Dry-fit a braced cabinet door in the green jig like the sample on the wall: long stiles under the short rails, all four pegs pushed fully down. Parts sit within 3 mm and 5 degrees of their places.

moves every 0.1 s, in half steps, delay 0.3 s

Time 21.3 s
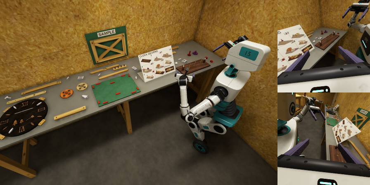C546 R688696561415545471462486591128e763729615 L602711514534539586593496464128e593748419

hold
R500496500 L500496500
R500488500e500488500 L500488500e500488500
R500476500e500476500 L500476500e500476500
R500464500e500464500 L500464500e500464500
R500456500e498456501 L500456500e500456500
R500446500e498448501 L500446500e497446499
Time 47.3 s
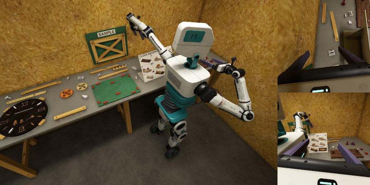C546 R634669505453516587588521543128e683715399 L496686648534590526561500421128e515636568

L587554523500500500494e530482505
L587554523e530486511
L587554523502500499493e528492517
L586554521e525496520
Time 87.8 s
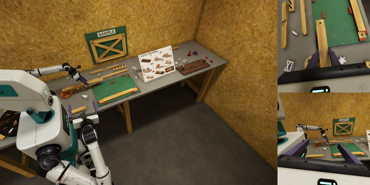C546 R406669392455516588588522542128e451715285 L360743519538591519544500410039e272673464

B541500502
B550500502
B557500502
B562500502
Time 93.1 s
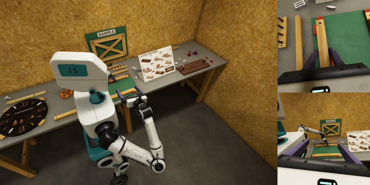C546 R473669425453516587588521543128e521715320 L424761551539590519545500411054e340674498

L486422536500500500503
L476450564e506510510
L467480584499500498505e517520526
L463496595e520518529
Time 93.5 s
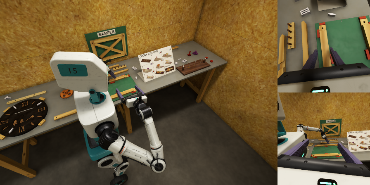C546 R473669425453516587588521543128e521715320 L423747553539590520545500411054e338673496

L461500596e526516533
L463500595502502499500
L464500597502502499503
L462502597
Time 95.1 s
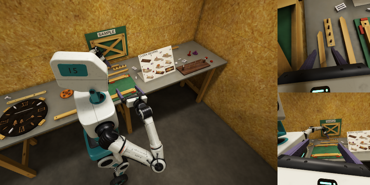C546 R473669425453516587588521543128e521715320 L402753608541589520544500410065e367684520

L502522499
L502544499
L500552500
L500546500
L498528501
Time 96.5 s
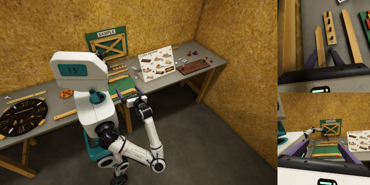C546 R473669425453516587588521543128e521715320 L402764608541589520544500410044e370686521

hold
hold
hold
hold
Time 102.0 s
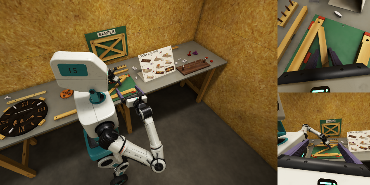C546 R473669425453516587588521543128e521715320 L437758534524589539585500447044e350673508

L486482594498530501504
L484496604500532500500
L484502604501532502500
L483502602501532502500
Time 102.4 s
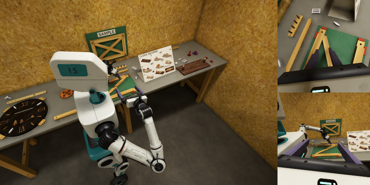C546 R473669425453516587588521543128e521715320 L435743543527590535579500439044e344672503

L483502602501532502504
L483508602501532502500
L484520593501530502500
L487542559503518501500
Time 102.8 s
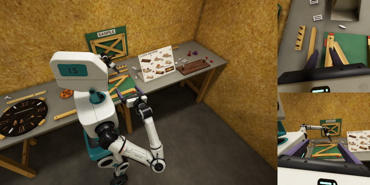C546 R473669425453516587588521543128e521715320 L432742566534590526562499422048e347674506

L495558524503506501500
L498542505503502501500
hold
hold
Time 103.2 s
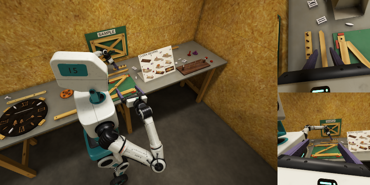C546 R473669426453516587588521543128e521715320 L429747584538591518545499411052e356678514

hold
L499516498
L499532498
L499538498
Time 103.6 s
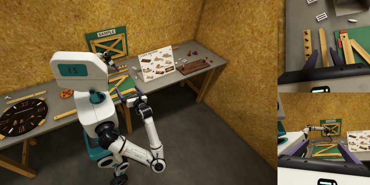C546 R472669425453516587588521543128e521715320 L428752585538591518544500410052e357679514

L500536500
L502534499
L501528497
L499516498
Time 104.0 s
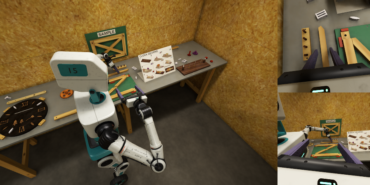C546 R473669425453516587588521543128e521715320 L428758585538591519544500410052e358679515

hold
hold
L500500500501500502460
L500500500501500502460
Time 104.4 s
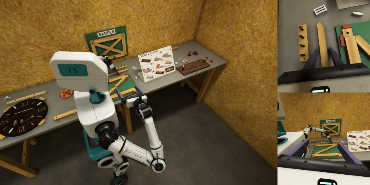C546 R473669425453516587588521543128e521715320 L428764584538591519544500410052e359680516

L500500500500500500460
L500500500500500500460
L500500500500500500470
L500500500
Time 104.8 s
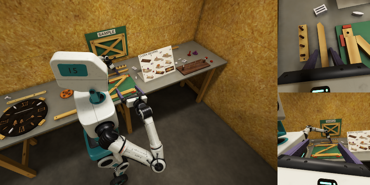C546 R473669425453516587588521543128e521715320 L428764584537591519544500410051e359680516

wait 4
L500468500
L499436498e486498493
L502414488500502500500e480498487
L505412476500506500500
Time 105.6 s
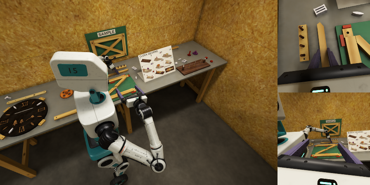C546 R473669425453516587588521543128e521715320 L428764584537591519544500410029e359680516

L511436448500514500500
L516466418497520499500
L519484404498522501500
L520494399500524500500
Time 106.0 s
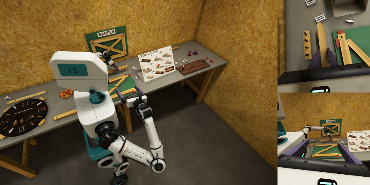C546 R472669425453516587588521543128e521714320 L429747582538591519543501410029e355678513

L522500399499526498500e472492473
L521502397497526499500e475498476
L521500397498524501500e481498480
L519500397498524501500
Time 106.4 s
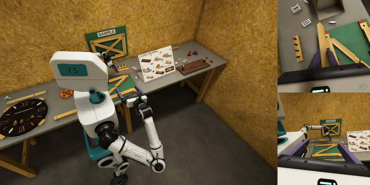C546 R472669425453516587588521543128e521715320 L433742562540591513528502404029e348675507

L519500397498526501500
L520502399497526499500
L519518408497522499500
L514536423498518501500
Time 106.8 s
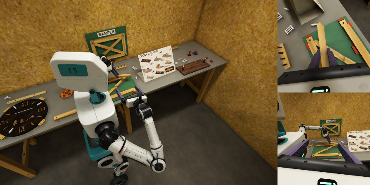C546 R473669425453516587588521543128e521715320 L437742540542591505510502400029e343674501

L509550453498512501500e506504509
L502556484e509506511
L499538498e505502507
hold
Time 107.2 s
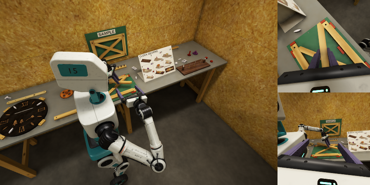C546 R472669425453516587588521543128e521715320 L441746520542591498493501400029e342672500

hold
hold
L501508502
L501518502
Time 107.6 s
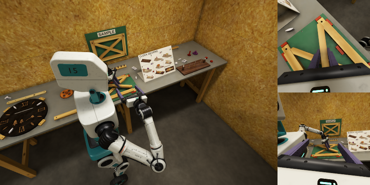C546 R473669425453516587588521543128e521715320 L441754518542591496491500400029e343673501

L500520500
L500518500
L500516500
L499516498
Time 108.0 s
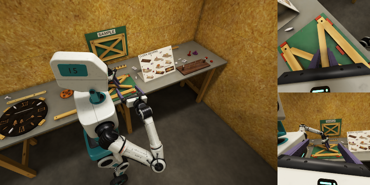C546 R473669425453516587588521543128e521715320 L441756518542591496491500400029e343673502

L500512500
L500506500
hold
hold
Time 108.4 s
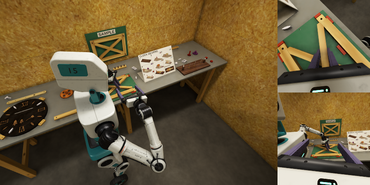C546 R473669425453516587588521543128e521715320 L441759518542591496491500400029e344673503

L500500500500500500515
hold
hold
hold
hold
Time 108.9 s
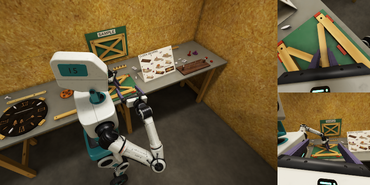C546 R472669425453516587588521543128e521715320 L441761518542591496491500400029e345673503

hold
L499466498
L496430501
L482416514500498500500e472496468
L466422527500494500503e467500461
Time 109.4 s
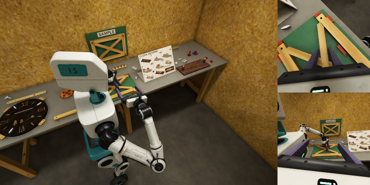C546 R473669425453516587588521543128e521715320 L441761518542591496491500400044e345673503

L443450545500488500500e467498455
L423482559500484500505e467496451
L415498567499482498500e469496450
L415500567500482500507e475502458
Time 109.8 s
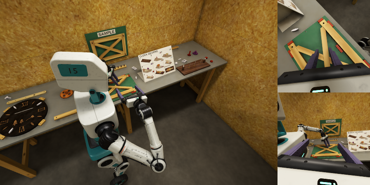C546 R473669425453516587588521543128e521715320 L437744521542591498493501400044e339673497

L414500565500482500500
L414502565500482500500
L415502567500482500500
L415500567501482502505
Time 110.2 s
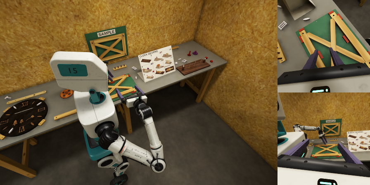C546 R472669425453516587588521543128e521715320 L419742535543590503506500400051e332672486

L414500565501482502500e494510491
L414500565500482500500
L415500567500482500500
L417502566501482502504
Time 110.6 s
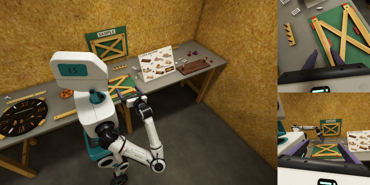C546 R473669425453516587588521543128e521715320 L400742549542590508520500402056e330673482

L416500564503482501500
L414500565503482501500
L421500560501482502500e512512525
L433502553500484500500
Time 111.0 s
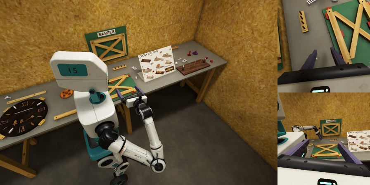C546 R473669425453516587588521543128e521715320 L382742564541590514533499405060e330675484

L461502531
L487500510501496502500
hold
hold
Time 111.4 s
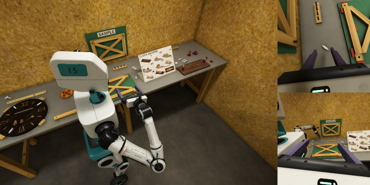C546 R473669425453516587588521543128e521715320 L364742577540590519544499410060e333677489

hold
B502500500
B505500500
B510500500
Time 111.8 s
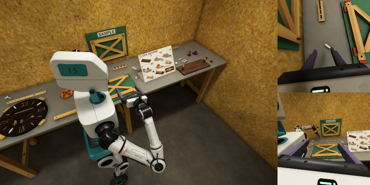C546 R473669425453516587588521543128e521715320 L363742578539590520546500411060e333677490

B515500500
B519500500
B523500500
B527500500
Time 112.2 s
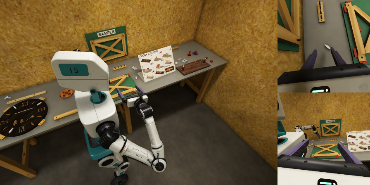C546 R474669426453516587588521543128e523715321 L364742579539590520546500411060e335677491

B531500500
B535500500
B539500500
B542500500
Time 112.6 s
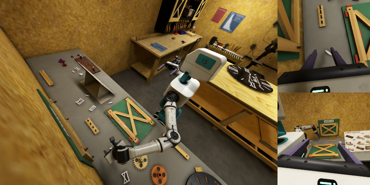C548 R589634449435516425428521566128e671679531 L486706292467590529567500575060e578642296

B546500500
B549500501
B552500501
B555500500
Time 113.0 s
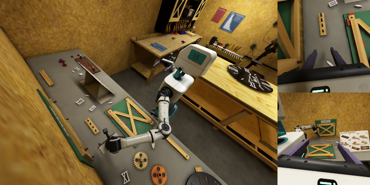C548 R577634460435516425428521566128e658679543 L473706303468590529567500575060e566642307

B558500500
B561500500
B563500500
B565500500
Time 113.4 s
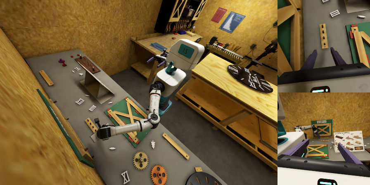C548 R562634474436516425428521566128e641679559 L459706317467590529567500575060e550642323

B567500500
B569500500
B570500500
B571500501
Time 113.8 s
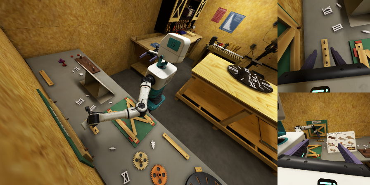C548 R540634495436516425428521566128e621679578 L436706338467590529567500575060e529642342

B572500501
B574500500
B574500500
B574500500
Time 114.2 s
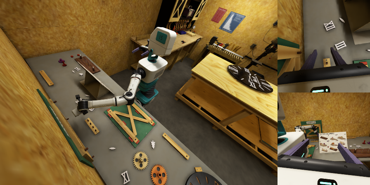C548 R517634516436516425428521566128e598679599 L414706359467590529566500575060e507642363

B574500500
B575500500
B574500500
B573500500
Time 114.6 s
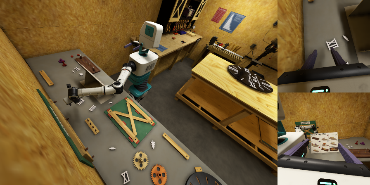C548 R493634538436516425428521566128e574679621 L390706381467590529566500575060e483642385

B572500501
B571500501
B569500500
B568500500
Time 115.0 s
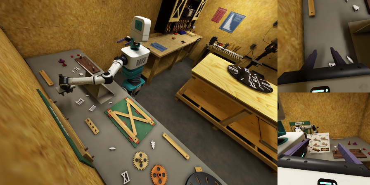C548 R469634561436516425428521566128e550679643 L366706403468590529566500575060e459642408

B566500500
B564500500
B562500500
B559500500
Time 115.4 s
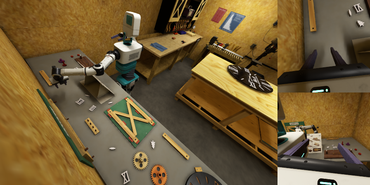C548 R446634582436516425428521566128e527679664 L343706424467590529566500575060e436642429

B556500500
B553500501
B551500501
B547500500
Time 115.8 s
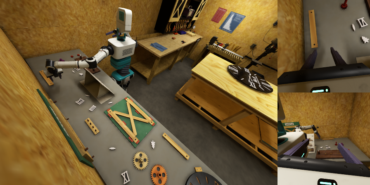C548 R426634600436516425428521566128e507679683 L323706443468590529566500575060e416642447

B544500500
B540500500
B537500500
B533500500
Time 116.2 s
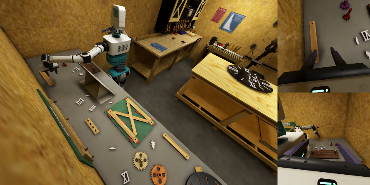C548 R409634616436516425428521566128e490679699 L306706458467590529566500575060e399642463

B529500500
B524500500
B520500500
B517500500
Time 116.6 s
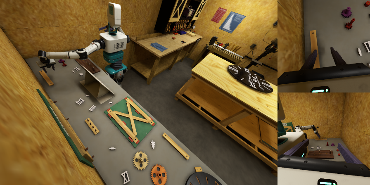C548 R397634627436516425428521566128e478679710 L294706469467590529566500575060e387642474

B513500500
B508500500
hold
hold
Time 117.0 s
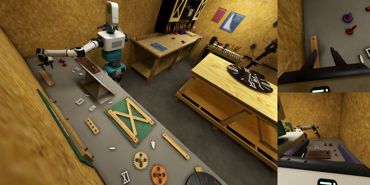C548 R391634633436516425428521566128e471679716 L288706475467590529566500575060e380642480

hold
hold
hold
L488522478500500500507
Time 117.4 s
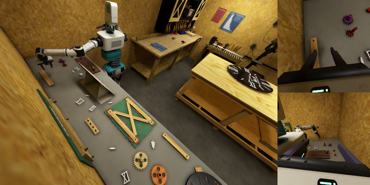C548 R389634634436516425428521566128e469679718 L286706477467590529566500575060e379642482

L475542454500500500512
L469550449500502500500
L473544455
L483526474
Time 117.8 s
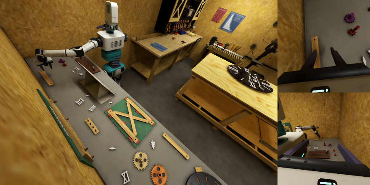C548 R389634635436516425428521566128e470679718 L284709474467590529566500575060e377643482

hold
L500500498
hold
hold
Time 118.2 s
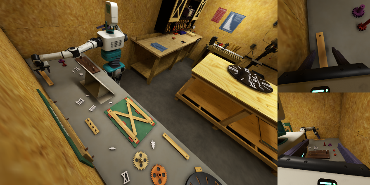C548 R388634635436516425428521566128e470679718 L279717466468590530567499574072e365648485

hold
L500514500
L500530500
L500538500
L500536500
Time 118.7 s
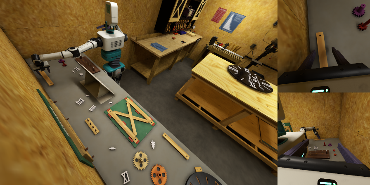C548 R388634635436516425428521566128e470679718 L279717466468590529567500574072e365648485

L500532498
L500528498
L500518500
hold
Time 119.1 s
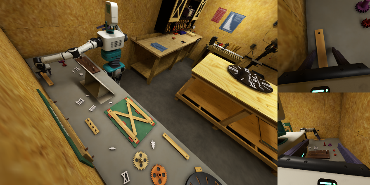C548 R388634635436516425428521566128e470679718 L279725466468590529567500574072e364651485

hold
L502498500500500500460
L500500500500500500460
L500500498500498500460
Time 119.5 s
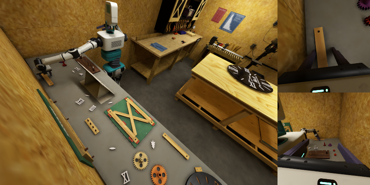C548 R388634635436516425428521566128e469679718 L279728466468590529567500574072e363652486

L500500500500500500460
L500500500500500500460
L500500500500500500490
L500500500500500498490
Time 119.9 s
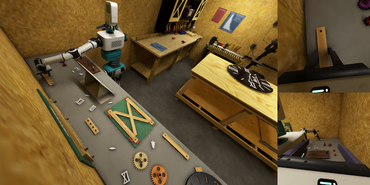C548 R388634635436516425428521566128e470679718 L280728466467590529566500575040e363652486

L500500500500500498490
hold
hold
hold
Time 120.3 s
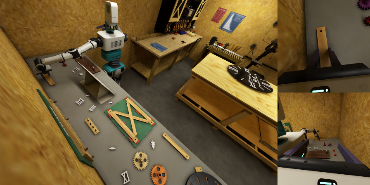C548 R388634635436516425428521566128e470679718 L280728466468590529567500575039e363652486

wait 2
L500468500
L500436502
L500416510500498500500
L494412522500496502500e528468491
L485428548500490500500e526472491
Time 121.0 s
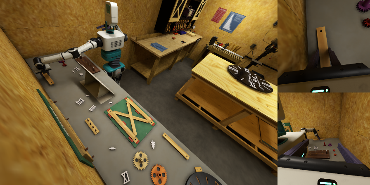C548 R388634634436516425428521566128e470679718 L279724466468590529566500575039e363651486

L477448572502484500500
L474466587502482500500
L472476591500480500500
L470480593500480502500
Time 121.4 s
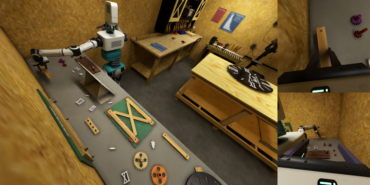C548 R388634634436516425428521566128e469679718 L277707473466591526562500579039e369643484

L472480593502480502500
L472480593502480500500e486488506
L472480591502480500500e474488511
L474482585502482500500e470488513
